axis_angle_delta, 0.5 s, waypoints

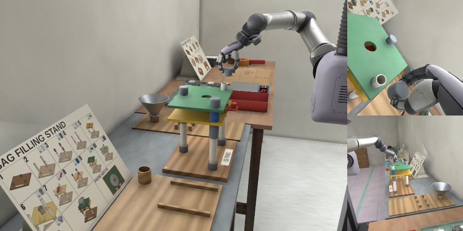R 431 -134 316, 0 0 -100, 99 17 0, 27, tips 13 18 104, 20 58 105, 5 57 105, -8 36 47. Base. Camera 248 1103 617, 29 -88 -37, -95 -31 -1

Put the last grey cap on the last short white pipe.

position: 0.6 3.6 -0.1; rotation: 0.27 -0.08 0.96 0.6; gripper: 1.3; thumb: 0.2 1.4 -0.3; index: -0.1 -0.8 -0.2; middle: 0.0 -0.5 -0.2; ring: 0.0 0.0 0.0
base: 0.0 0.0 0.0
